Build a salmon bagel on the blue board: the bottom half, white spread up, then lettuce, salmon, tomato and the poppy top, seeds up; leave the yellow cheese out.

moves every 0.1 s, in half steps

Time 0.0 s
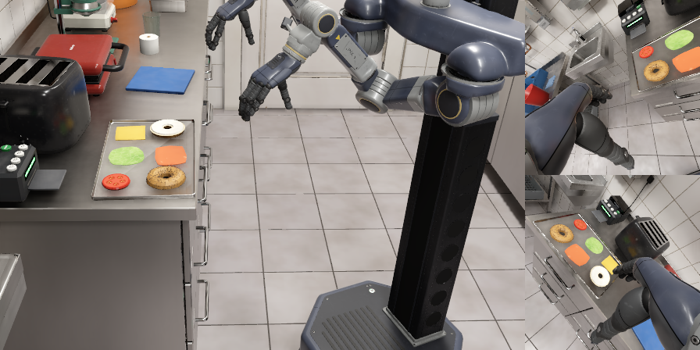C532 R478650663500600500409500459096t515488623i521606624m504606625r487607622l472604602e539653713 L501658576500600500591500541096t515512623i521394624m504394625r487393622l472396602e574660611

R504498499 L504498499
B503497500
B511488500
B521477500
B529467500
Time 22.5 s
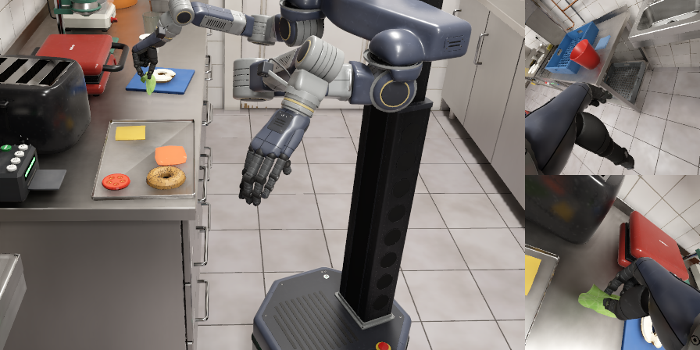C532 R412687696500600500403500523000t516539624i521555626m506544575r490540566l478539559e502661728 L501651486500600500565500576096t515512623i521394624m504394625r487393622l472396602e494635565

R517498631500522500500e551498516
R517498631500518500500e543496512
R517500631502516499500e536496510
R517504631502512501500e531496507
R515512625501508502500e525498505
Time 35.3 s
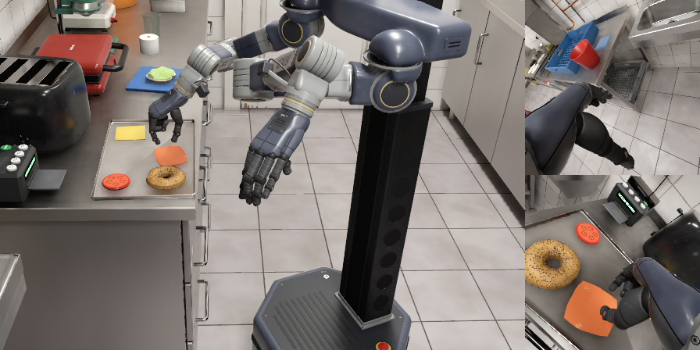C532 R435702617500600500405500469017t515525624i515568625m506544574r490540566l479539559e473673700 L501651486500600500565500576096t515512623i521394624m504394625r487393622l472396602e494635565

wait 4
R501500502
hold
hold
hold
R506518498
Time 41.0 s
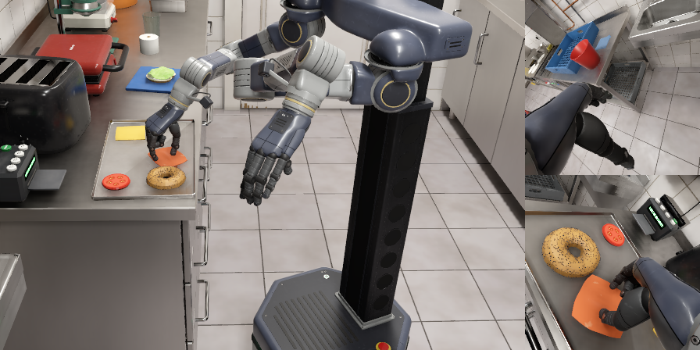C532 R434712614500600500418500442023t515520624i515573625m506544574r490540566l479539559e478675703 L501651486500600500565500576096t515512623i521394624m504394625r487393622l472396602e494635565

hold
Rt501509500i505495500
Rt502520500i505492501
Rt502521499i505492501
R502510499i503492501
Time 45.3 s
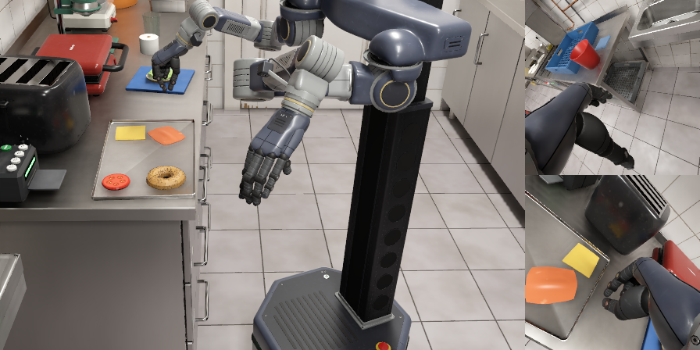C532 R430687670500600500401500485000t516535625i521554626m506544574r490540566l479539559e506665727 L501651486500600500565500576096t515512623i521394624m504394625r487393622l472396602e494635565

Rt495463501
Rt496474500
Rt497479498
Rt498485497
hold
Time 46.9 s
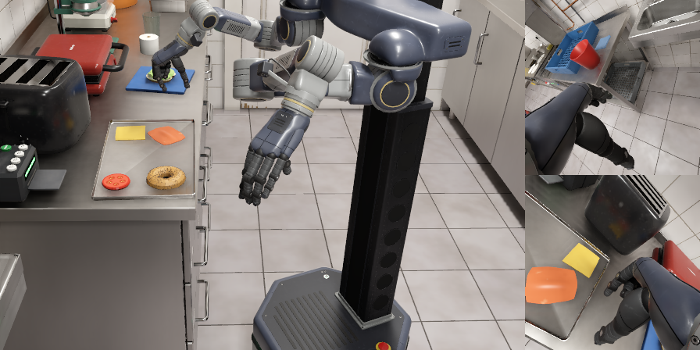C532 R430687670500600500401500485046t510489622i521555626m506544574r490540566l479539559e506665727 L501651486500600500565500576096t515512623i521394624m504394625r487393622l472396602e494635565

R495508470500488500500
R486520440500474500500
R479530418500458500500
R477534409498448501500
R477540409499448502500e450508471
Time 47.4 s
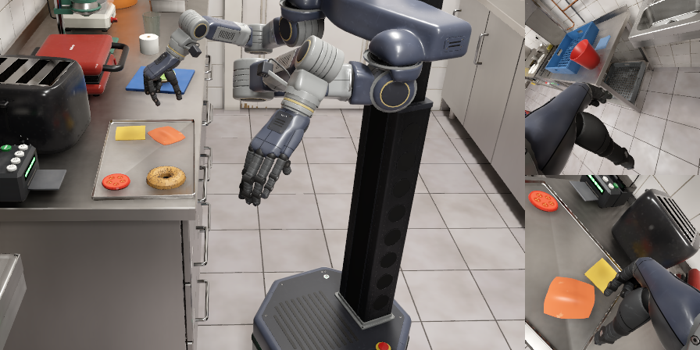C532 R425693654501600500409501458046t510489622i521555626m506544574r490540566l479539559e496668722 L501651486500600500565500576096t515512623i521394624m504394625r487393622l472396602e494635565

R479544417499456502500
R487546443499474502500
R496542472
R502524491
R504506499500500500500
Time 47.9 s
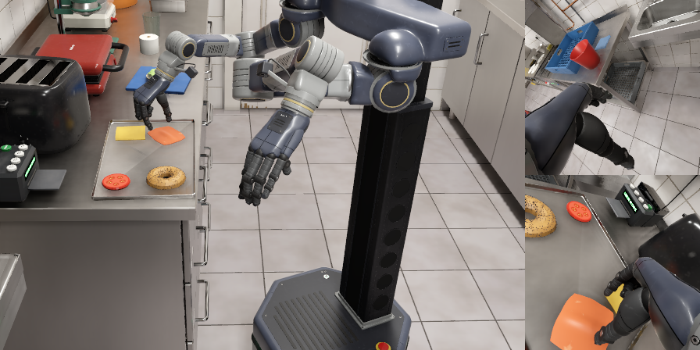C532 R422704641500600500420500439046t510489622i521555626m506544574r490540566l479539559e490672717 L501651486500600500565500576096t515512623i521394624m504394625r487393622l472396602e494635565

hold
hold
hold
hold
R503522497499506502500
R505544496497512505500
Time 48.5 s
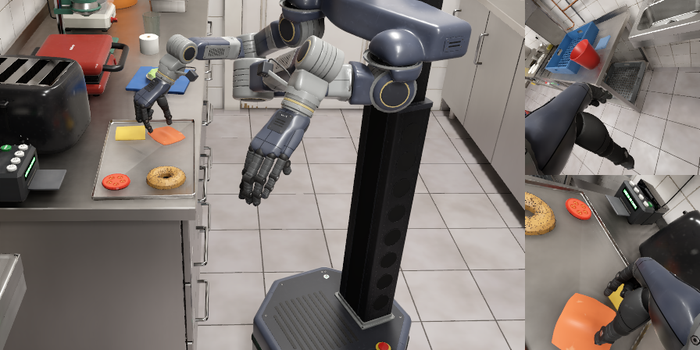C532 R422708641499600499419499442046t510489622i521555626m506544574r490540566l479539559e491673716 L501651486500600500565500576096t515512623i521394624m504394625r487393622l472396602e494635565

R507542496497510505500e523528493
R505526496499506504500
R504512499
R502504499
Ri500500499
Ri499499499
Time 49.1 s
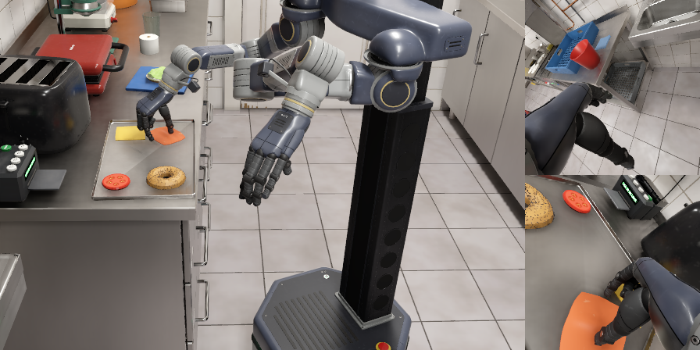C532 R422713640497600499416496445046t509488622i521554625m506544574r490540566l479539559e495677715 L501651486500600500565500576096t515512623i521394624m504394625r487393622l472396602e494635565

Rt502511502i499501499
Rt505526503i500501500
R502502499498500501500t505529503i501500501
R502502499t505529502
Rt504522500
hold
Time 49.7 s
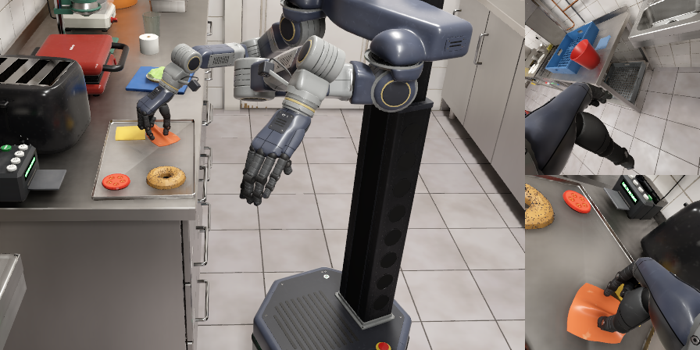C532 R423712641497600499416497445023t513511625i521554626m506544574r490540566l479539559e495677715 L501651486500600500565500576096t515512623i521394624m504394625r487393622l472396602e494635565

hold
hold
hold
hold
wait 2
Rt503512500
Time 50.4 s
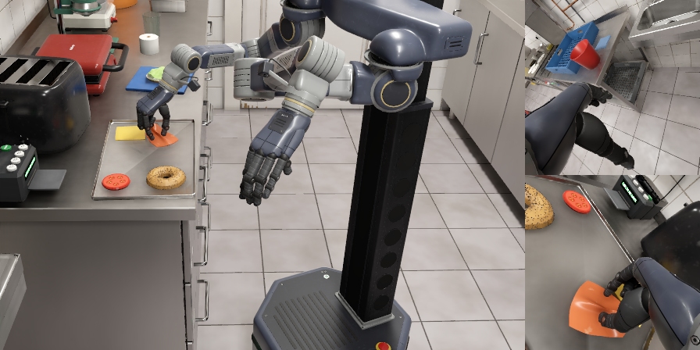C532 R423712641497600498416497445019t513515625i521554626m506544574r490540566l479539559e495677715 L501651486500600500565500576096t515512623i521394624m504394625r487393622l472396602e494635565

Rt503523500
hold
Rt504523498
hold
hold
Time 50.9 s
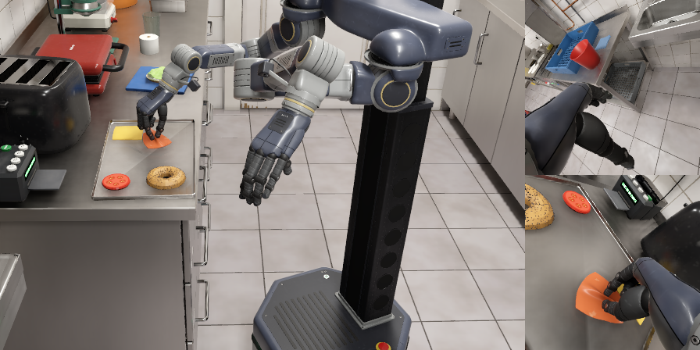C532 R423712640497600498416496445000t516537625i521554626m506544574r490540566l479539559e495677715 L501651486500600500565500576096t515512623i521394624m504394625r487393622l472396602e494635565

hold
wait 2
Rt501504499
R501500498
R501490498
R500470500500502500500
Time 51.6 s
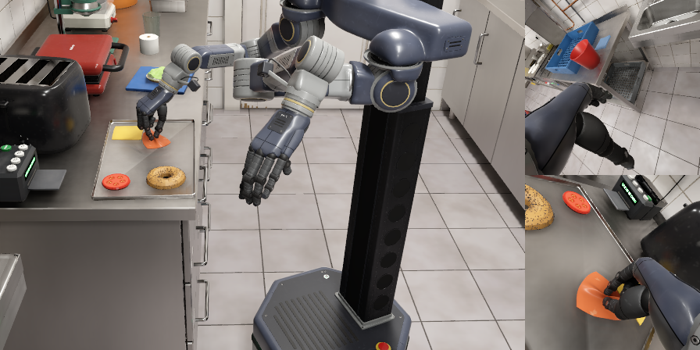C532 R422712640497600498416496445000t516540624i522555626m506544574r490540566l479539559e495677715 L501651486500600500565500576096t515512623i521394624m504394625r487393622l472396602e494635565

R502450506502504499500
R502440512501508498500
R501436518503516495500e474462510
R501450516503514495500e475466508
R500476508
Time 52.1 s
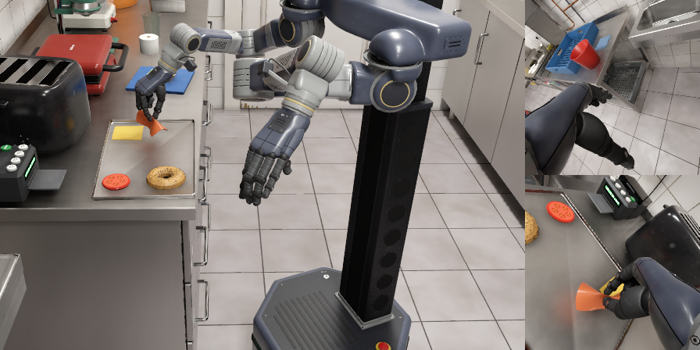C532 R422697644499600500412499453000t517540624i522556626m506544574r490540566l479539559e489669717 L501651486500600500565500576096t515512623i521394624m504394625r487393622l472396602e494635565

hold
hold
R504500499500502500500
hold
hold
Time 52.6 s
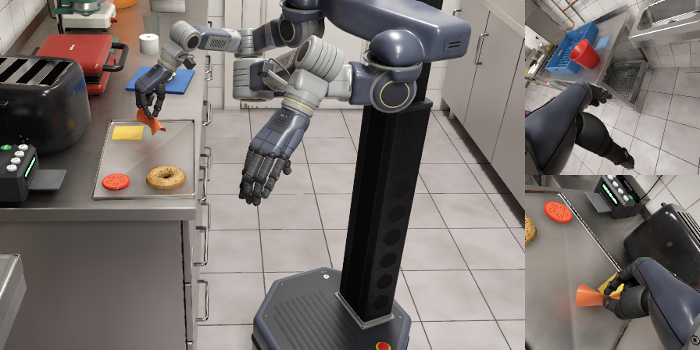C532 R422697644500600500411500455000t517540624i522556626m506544574r490540566l479539559e489669717 L501651486500600500565500576096t515512623i521394624m504394625r487393622l472396602e494635564

R502498499
hold
hold
hold
hold
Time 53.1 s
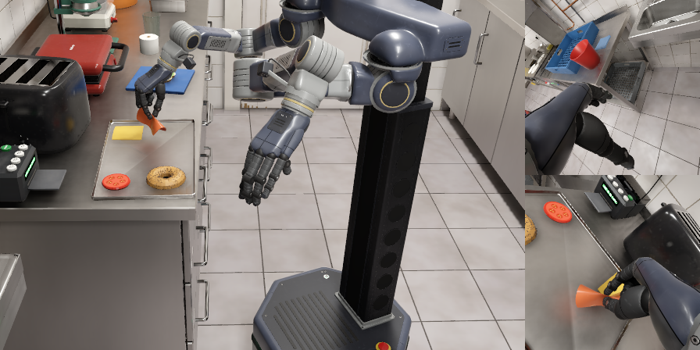C532 R422697644500600500411500455000t517540624i522556626m506544574r490540566l479539559e489669717 L501651486500600500565500576096t515512623i521394624m504394625r487393622l472396602e494635565

hold
hold
hold
hold
hold
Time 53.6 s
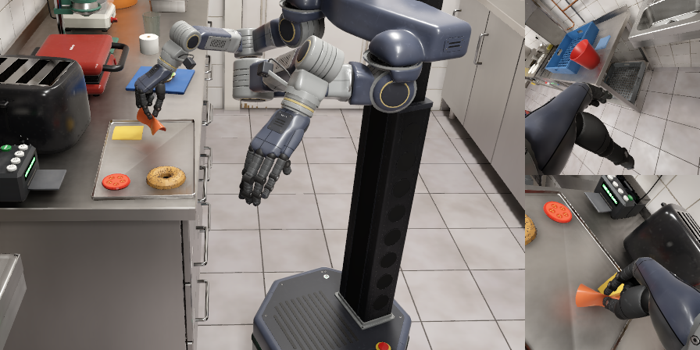C532 R422697644500600500411500455000t517540624i522556626m506544574r490540566l479539559e489669717 L501651486500600500565500576096t515512623i521394624m504394625r487393622l472396602e494635565

hold
hold
hold
hold
hold
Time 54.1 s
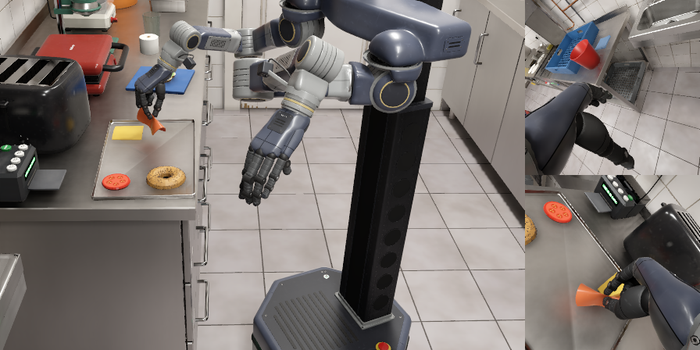C532 R422697644500600500411500455000t517540624i522556626m506544574r490540566l479539559e489669717 L501651486500600500565500576096t515512623i521394624m504394625r487393622l472396602e494635565

hold
hold
hold
hold
hold
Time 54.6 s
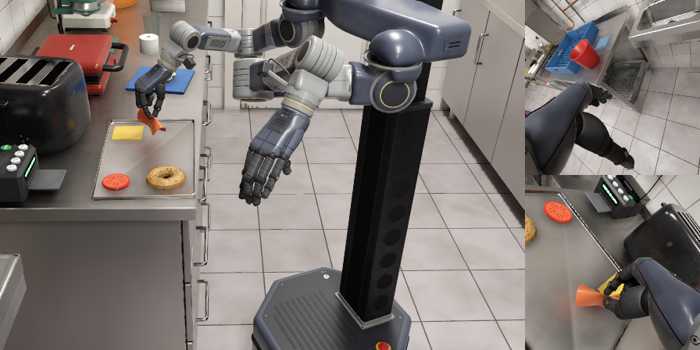C532 R422697644500600500411500455000t517540624i522556626m506544574r490540566l479539559e489669717 L501651486500600500565500576096t515512623i521394624m504394625r487393622l472396602e494635565

hold
hold
hold
hold
hold
